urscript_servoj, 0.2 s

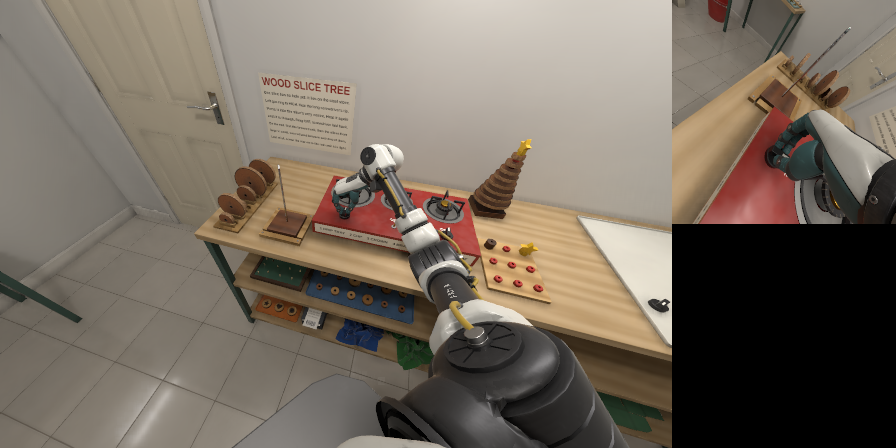R joints 37 42 82 66 -91 -42, 539 -430 105, 0 0 -100, 74 68 0, 6, tips 15 35 124, 23 57 125, 6 56 125, -10 43 56, -22 41 51. Torso joints 308. Base. Head -36 41. Camera 91 -54 611, 57 -43 -70, -58 -81 3
servoj([0.6501, 0.7351, 1.4270, 1.1497, -1.5852, -0.7318])
rq_move(239)
set_thumb([0.015, 0.035, 0.124])
set_index([0.023, 0.057, 0.125])
set_middle([0.006, 0.056, 0.125])
set_ring([-0.010, 0.043, 0.056])
set_little([-0.022, 0.041, 0.051])
set_torso([0.308])
set_base([0.000, 0.000, 0.0000])
set_head([-0.6199, 0.7226])

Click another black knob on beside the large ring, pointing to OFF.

servoj([0.6536, 0.7292, 1.4223, 1.1428, -1.5862, -0.7339])
rq_move(255)
set_thumb([0.016, 0.062, 0.113])
set_index([0.021, 0.043, 0.119])
set_middle([0.006, 0.042, 0.118])
set_ring([-0.010, 0.043, 0.055])
set_little([-0.021, 0.041, 0.052])
set_base([0.000, 0.000, 0.0002])
